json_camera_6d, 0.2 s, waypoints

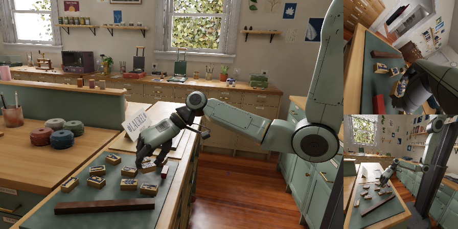R -80 166 736, -34 84 41, -79 -2 -61, 28, tips 19 23 148, 20 87 150, 8 52 85, -14 49 76. Base. Camera 1305, 4 -95 -31
{"arm": {"position": [-0.080, 0.166, 0.736], "rotation": [0.506, 0.538, -0.674, -0.791, -0.022, -0.611], "gripper": 0.028, "thumb": [0.019, 0.023, 0.148], "index": [0.020, 0.087, 0.150], "middle": [0.008, 0.052, 0.085], "ring": [-0.014, 0.049, 0.076]}, "base": [0.000, 0.000, 0.000]}

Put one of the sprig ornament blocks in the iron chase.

{"arm": {"position": [-0.071, 0.137, 0.770], "rotation": [0.390, 0.542, -0.744, -0.860, -0.075, -0.505], "gripper": 0.013, "thumb": [0.020, 0.038, 0.146], "index": [0.022, 0.072, 0.147], "middle": [0.008, 0.052, 0.081], "ring": [-0.014, 0.049, 0.074]}, "base": [0.000, 0.000, 0.000]}
